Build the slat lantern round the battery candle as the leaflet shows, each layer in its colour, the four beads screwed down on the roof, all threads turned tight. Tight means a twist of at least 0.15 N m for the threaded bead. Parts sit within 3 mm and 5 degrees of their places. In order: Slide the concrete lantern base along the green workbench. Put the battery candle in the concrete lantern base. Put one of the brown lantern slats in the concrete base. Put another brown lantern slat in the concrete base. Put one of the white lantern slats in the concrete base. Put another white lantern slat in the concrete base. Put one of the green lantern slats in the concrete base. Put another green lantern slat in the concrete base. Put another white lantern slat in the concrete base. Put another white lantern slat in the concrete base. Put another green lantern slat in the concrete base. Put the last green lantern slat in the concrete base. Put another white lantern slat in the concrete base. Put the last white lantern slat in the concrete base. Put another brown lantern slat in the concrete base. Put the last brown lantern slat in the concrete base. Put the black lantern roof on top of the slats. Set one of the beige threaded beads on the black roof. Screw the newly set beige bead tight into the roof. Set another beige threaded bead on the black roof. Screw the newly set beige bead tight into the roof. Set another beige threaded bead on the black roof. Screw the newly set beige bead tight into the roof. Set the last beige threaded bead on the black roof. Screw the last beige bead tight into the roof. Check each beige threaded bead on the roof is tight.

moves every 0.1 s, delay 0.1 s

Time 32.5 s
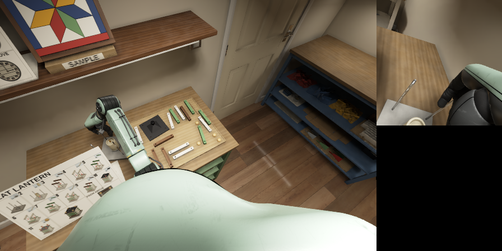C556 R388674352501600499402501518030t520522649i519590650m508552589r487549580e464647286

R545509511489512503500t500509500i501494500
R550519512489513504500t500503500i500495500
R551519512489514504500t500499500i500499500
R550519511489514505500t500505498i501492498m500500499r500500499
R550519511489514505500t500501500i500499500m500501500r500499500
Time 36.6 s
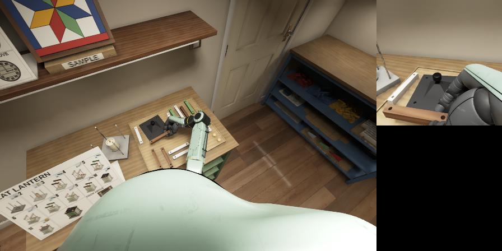C556 R464702369446577467448500586002t519542648i521573649m508553581r487549572e501655279

R451481494499507502500m500500497r500501497
R452481492500508502500
R453480489500508501500m500501498r500501498
R454479486500508501500
R454478483500508502500
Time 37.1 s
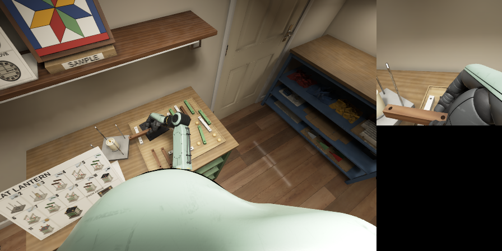C556 R436689364441577475462500592003t519542648i521573650m508554576r487551568e492659266

R456477480500508502500
R459477477500509501500
R461476473500509501500
R464475470500509502500
R468474467500510502500
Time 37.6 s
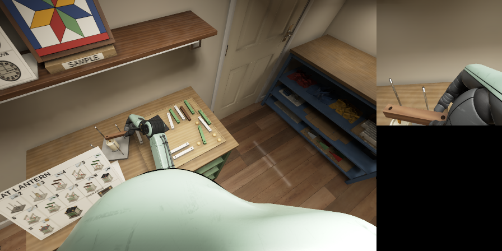C556 R412675352437576486478500598003t519542648i521573650m508554576r487551568e489662254

R473480469499509501500
R480493475499506501500
R487501485500504501500
R495501494
hold
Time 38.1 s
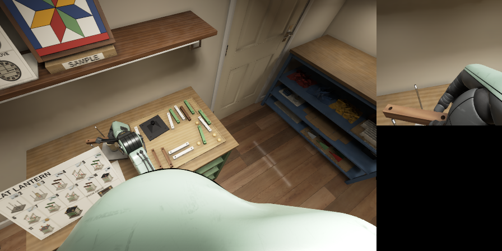C556 R401669339434575495492500600003t519542648i521573650m508554576r487551568e490662247

R500500500499499501500
hold
hold
R499501500500500499500
R498502499500500497500
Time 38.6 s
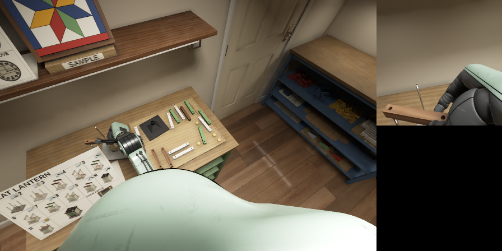C556 R401669339434575494491500600003t519542648i521573650m508554576r487551568e490662248

R499502499500500497500
R499503499500500498500
R500504499
R500505500
R501508500500500501500
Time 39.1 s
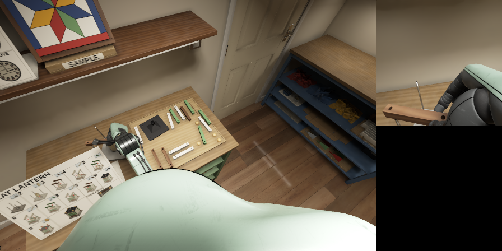C556 R400671339437577494491501600003t519542648i521573650m508554576r487551568e490662248

R501509500499500502500
R501506500
hold
hold
hold
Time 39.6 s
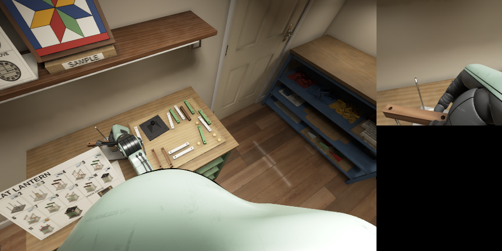C556 R400674339435576493491501600003t519542648i521573650m508554576r487551568e491662247

R500500500500500502500
R500501501500500503500
R501506500
R500509500
R500507500
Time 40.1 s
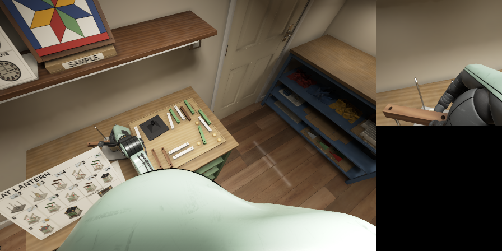C556 R400676339433574493491501600003t519542648i521573650m508554576r487551568e491663246

hold
hold
hold
R500514500
R500529500
R500536499500500499500
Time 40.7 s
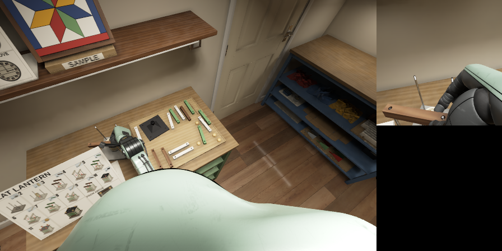C556 R400681339434574493491501600003t519542648i521573650m508554576r487551568e492663244

R500537500
R500538500501501499500
R500538499
R500537499
R500533500
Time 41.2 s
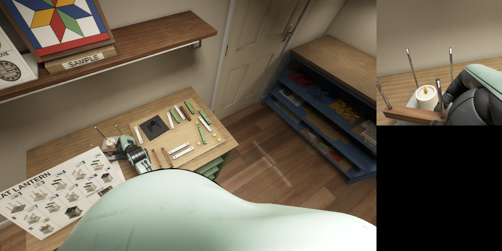C556 R400702339435575494491501600003t519542648i521573650m508554576r487551568e494663242

R500524500
R500515500500500499500
R500507500
hold
Rt503514496r500501499
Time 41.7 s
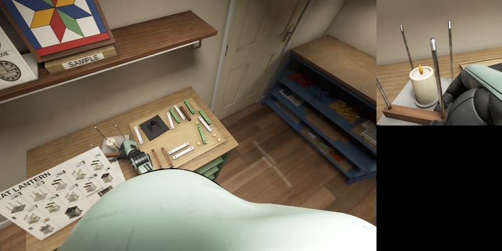C556 R400712339435576494491501600003t519542648i521573650m508554576r487551568e493663243

hold
Rt502511497i501490497
Rt501504499i501496499r500499501
Rt500499500i500501500
hold
Rt500499500
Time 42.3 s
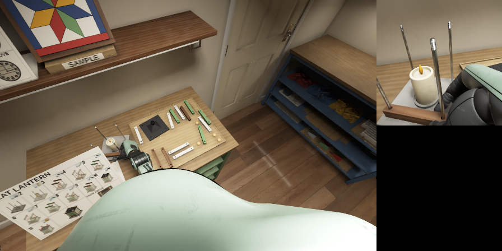C556 R400712339435576494491501600006t519540648i521575650m508554576r487551568e493663243

Rt500499500i500501500
Rt500498500i500502500
Rt500498500
Rt500497500m500500502r500499502
Rt501497500m500499507r500499506
R501498500t501497500m500497506r500499506
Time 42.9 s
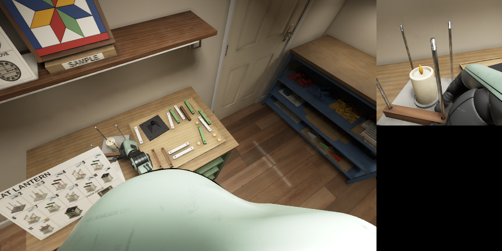C556 R400712339435576494491501600010t519536648i521577650m508553579r487550571e493663243

R503486500i499501500m500500506r500499507
R505471500m499501505r500499506
R505459500m499501505
R503453501m500500503
R502449501m500500502
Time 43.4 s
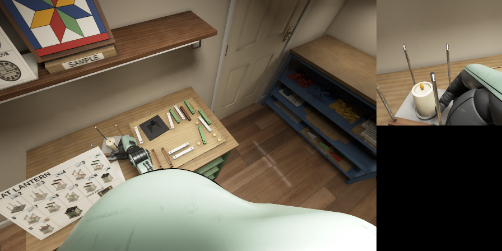C556 R402698339435576494492501600012t520535648i520579650m508553587r487549579e494663242

R501447501m500500502
R501446501m500500502
R505450503500501500500
R519469512500506498500
R534492521499511497500
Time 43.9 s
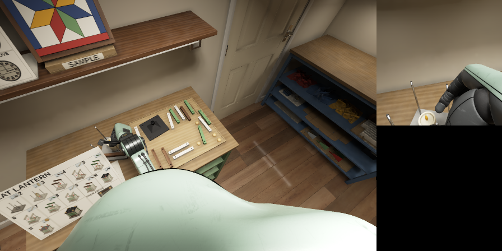C556 R405670340435576496494500600012t520535648i520579650m508552589r487549579e492663246

R541505526499513496500
R542512528499514496500
R542514528500514496500
R542515527500515495500
R542515527499515495500
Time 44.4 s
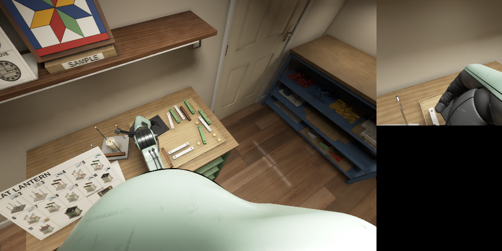C556 R428674355441580511520501598012t520535648i520579650m508552589r487549579e492663246

R542514528499514495500
R543514528499515495500
R543514528499515495500
R542514528499515495500
R542514528499515496500
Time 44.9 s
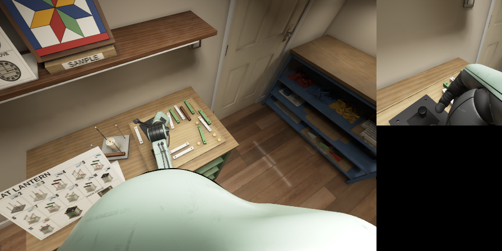C556 R454683373454586524548501588012t520535648i520579650m508552589r487549579e492662252

R542514529498515496500
R542514529498515496500
R542514529498515495500
R542514528497515495500
R542514528497515496500
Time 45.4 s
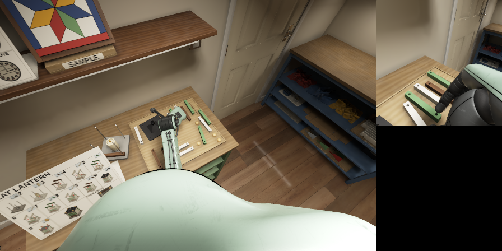C556 R478691389468590531570501571012t520535648i520579650m508552589r487549579e491660264

R542514529498514496500
R542514529498514496500
R540516527497514497500
R529522520498511497500
R517525512499506498500
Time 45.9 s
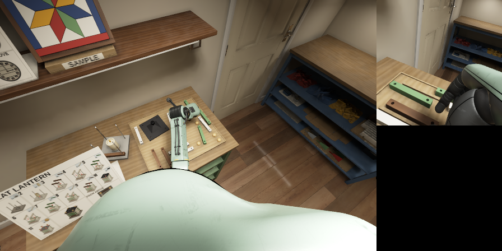C556 R500701403480592532586501552012t520535648i520579650m508552589r487549579e493655279

R508517505500503499500
hold
hold
hold
hold
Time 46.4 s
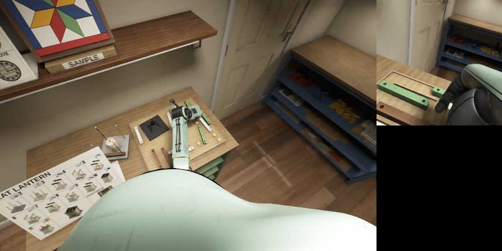C556 R502705404481593533587500549012t520535648i520579650m508552589r487549579e493654281

hold
R500501500
R500501500
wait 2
R499509500
R499518500
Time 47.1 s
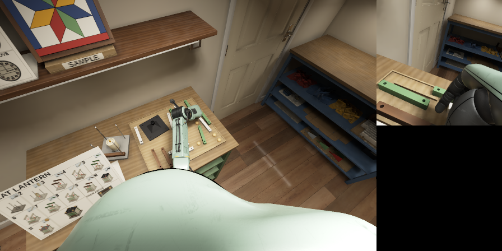C556 R502706405481593533587500549012t520535648i520579650m508552589r487549579e493654281

R499521499
R499519500500500499500
R499512500
R500503500500500500500
hold
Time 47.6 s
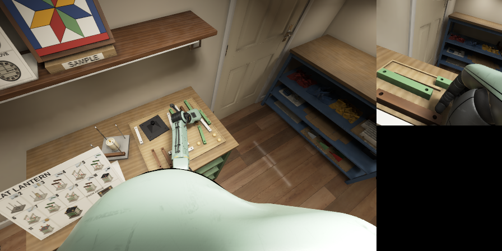C556 R501715404482593533587499549012t520535648i520579650m508552589r487549579e493654282

hold
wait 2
Rt500502500i500497500
Rt500504500i501496500
Ri501496500
Rt500503500i501496500
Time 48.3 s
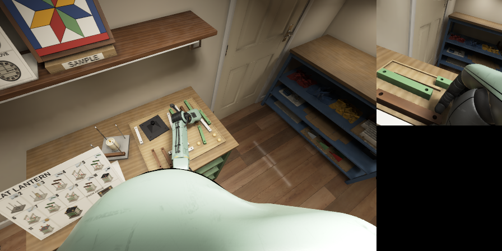C556 R502715404482593533587500550008t520537648i521576650m508552589r487549579e493654282

Rt500503500i500496500
Rt500503500i500498500
Rt500502499i500497499
Rt500508497i501491497m500500497r500500497
Rt501514496i502485495m500499496
Rt501515496m500500496r500500496
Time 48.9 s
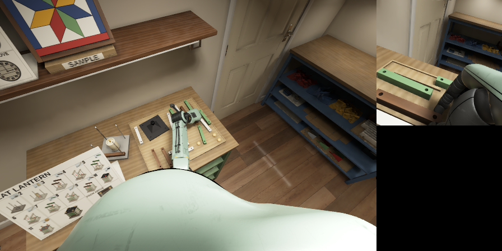C556 R502715404482593533587500550004t520539648i521572650m508553589r487549578e493654282

R499492499i502485495m500500496r500500497
R497477498500499500500m500500496r500500497
R489467496500496500500m500500496r500500497
R479466492500493500500t501515495m500500496r500501497
R469472489500490500500m500500496r500501497
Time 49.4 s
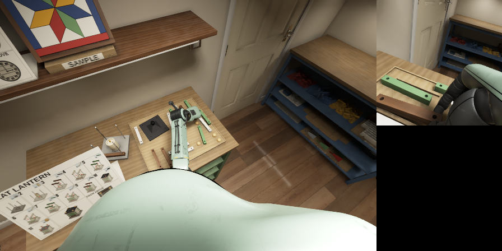C556 R498704403481593532585499553003t519540648i521572650m508553581r487549572e492655278

R461478487500487501500
R457483484500486501500t502514496m500501497r500501497
R456484484500485501500
R456485484500485501500
R456484485500485501500m500501499r499501499
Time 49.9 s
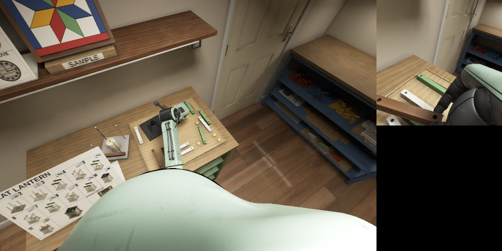C556 R478693396474593527571499570003t519540648i521572650m508554577r487550568e490658272

R455485484500485501500
R456485484500485501500
R456484485499485501500
R456484485499485501500
R456484485500485501500
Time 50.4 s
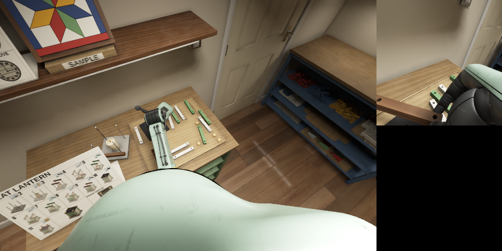C556 R451684386466592518547499588004t519540648i521572650m508555576r486551567e485658268

R455484485500485502500
R455483485500485502500
R456483484500485501500t503515495
R456484484500485501500
R456485485499486501500
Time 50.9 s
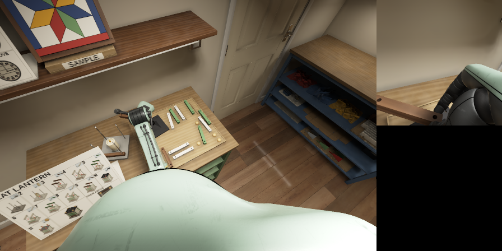C556 R426675376461592509520499598004t519540648i521572650m508555576r486551567e480657270

R456484486499486501500
R456484485500485501500
R462490487500487501500
R472501490499491501500
R483505494499494501500
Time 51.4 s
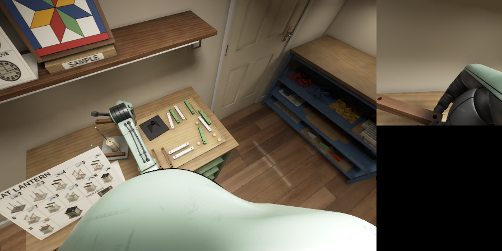C556 R403668368460592498495500600004t519540648i521572650m508555576r486551567e474655274

R494503498
hold
R500501500500500501500
hold
hold
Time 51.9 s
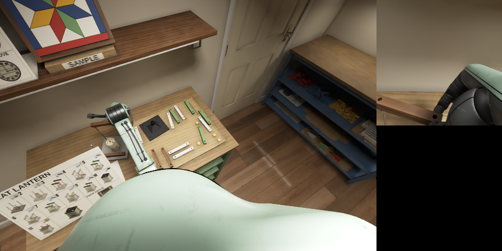C556 R400669367459591496491500600004t519540648i521572650m508555576r486551567e473655274

R500501499500500502500
R500502499500501503500
hold
R500502500500500500500
R500504500500500499500
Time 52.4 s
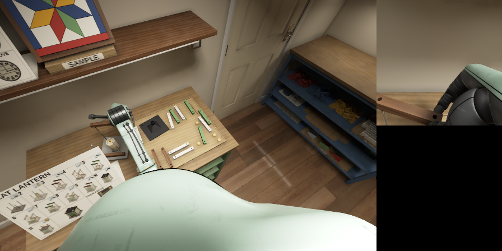C556 R400670367457590496492500600004t519540648i521572650m508555576r486551567e474655273

R500506500
R500508500500500501500
R501508500500500503500
R501505500
hold
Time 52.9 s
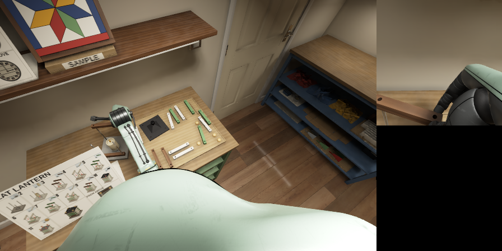C556 R400674367456589496492500600004t519540648i521572650m508555576r486551567e475656271

hold
R500501500499500501500
R501503500499500502500
R501507500
R501510500
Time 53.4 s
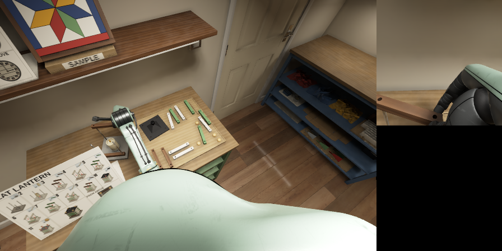C556 R400674367454589495492501600004t519540648i521572650m508555576r486551567e476656271

R500506500
hold
hold
hold
hold
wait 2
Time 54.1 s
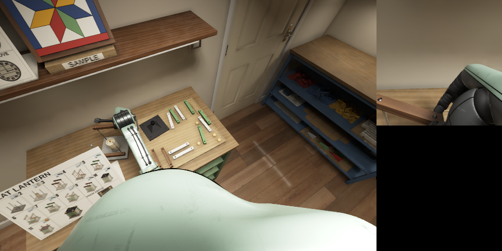C556 R400677367454589495492501600004t519540648i521572650m508555576r486551567e476656270

hold
R500514500
R500529500
R500536500
R500538500500501500500
R499538499500501499500
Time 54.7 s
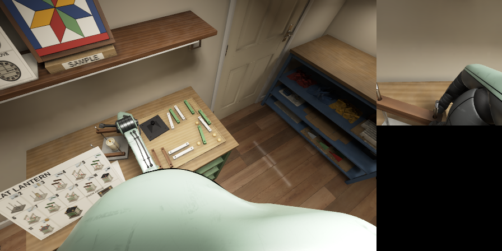C556 R400690367454589495492501600004t519540648i521572650m508555576r486551567e478657268

R499537499
R500536500
R500534500
R500525500
R500515500
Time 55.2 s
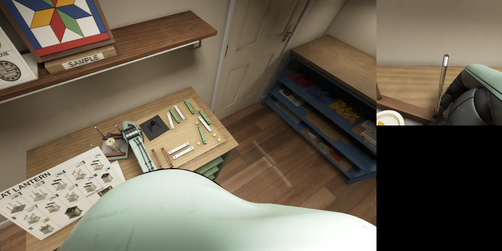C556 R400710367455589495492502600004t519540648i521572650m508555576r486551567e478658267

R500507499
R500502499
R500501500500500499500
R500501500
hold
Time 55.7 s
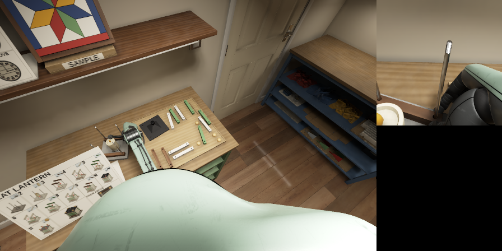C556 R400712367455589495492501600004t519540648i521572650m508555576r486551567e478658267

Rt503511497i502489497
Rt501504499i501496499
Rt500499500i500501500
hold
Rt500499500
Rt500499500i500500499
Rt500497500i500502500
Rt500497500i499503500
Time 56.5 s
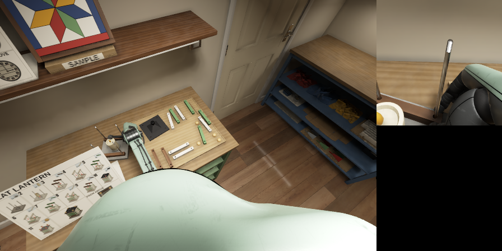C556 R400712367455589495492501600007t519538648i521574650m508555576r486551567e478658267

hold
Ri499502500m500498504r500498505
R500497500t500499500m500499504r500499506
R502486501i500501500m500500507r501499506
R505473501m500500504r501499506
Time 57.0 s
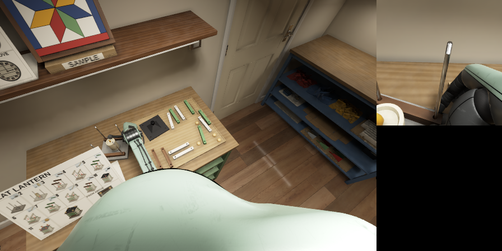C556 R400710367455589495492501600012t519535648i520578650m508553581r486550573e478658267

R505462500m500497506r500499506
R504457500m500498505r500499504
R502453501
R501450501m499501502r500500501
R501449500m499501502
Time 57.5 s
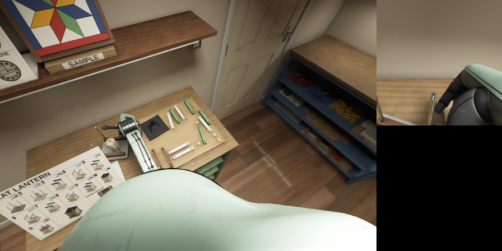C556 R402685367455589496493501600011t519535648i521578650m508551587r487548579e478657268

R503451500
R514460499499498500500t500499501m500501502
R528472497499496500500
R540487496500494500500
R547500495500493500500
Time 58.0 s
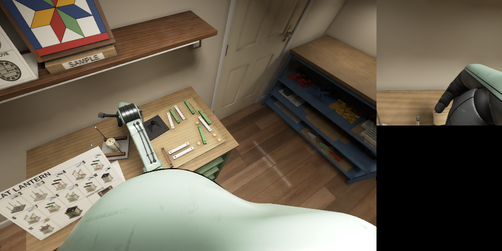C556 R414667366456589494488501599013t519534649i521578650m508552590r486549580e481657271

R549505494500493499500
R549505495500493499500
R549506495500493499500
R549506494500493499500
R549505494499493500500
